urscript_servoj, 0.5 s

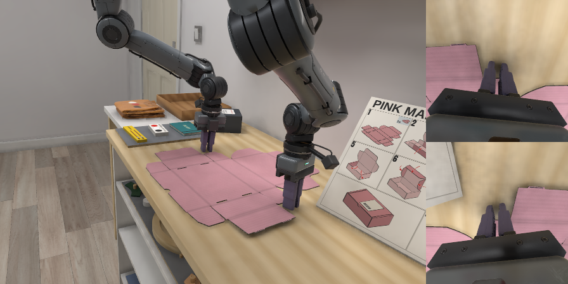R joints 21 19 -44 61 -52 -57 -24, 407 -190 13, -3 -7 -100, -94 -33 5, 12. L joints 8 18 -28 70 -46 -66 -30, 374 212 13, -4 6 -100, 99 -15 -5, 12. Torso joints 639. Base. Camera -92 -693 402, 45 83 -34, 89 -46 6
servoj([0.3634, 0.3301, -0.7619, 1.0625, -0.9146, -0.9909, -0.4261]) # right
rq_move(223) # right
servoj([0.1347, 0.3155, -0.4802, 1.2288, -0.8078, -1.1451, -0.5189]) # left
rq_move(222) # left
set_torso([0.639])
set_base([0.000, 0.000, 0.0000])

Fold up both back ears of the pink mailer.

servoj([0.3605, 0.3098, -0.7832, 1.0690, -0.8901, -0.9970, -0.4223]) # right
rq_move(221) # right
servoj([0.1413, 0.2979, -0.5136, 1.2265, -0.7789, -1.1483, -0.5161]) # left
rq_move(220) # left
set_torso([0.638])
set_base([0.000, 0.000, 0.0003])
